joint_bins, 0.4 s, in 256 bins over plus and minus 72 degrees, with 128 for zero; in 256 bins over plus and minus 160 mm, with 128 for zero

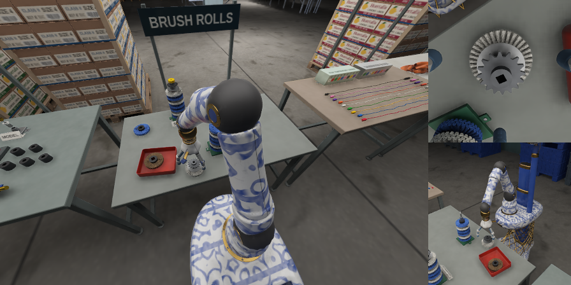R joints -11 20 6 118 -3 42 -11, 437 112 100, 0 0 -100, 86 51 0, 132, tips 0 -74 146, 64 37 146, -64 37 147. Torso joints 424. Base. Head -17 50. Camera 14 129 724, 61 -19 -77, -29 -96 0

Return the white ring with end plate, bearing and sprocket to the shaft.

127 130 127 129 128 124 131 228 128 130 128 126 126 128 130 126 128 128 128 128 128 128 128
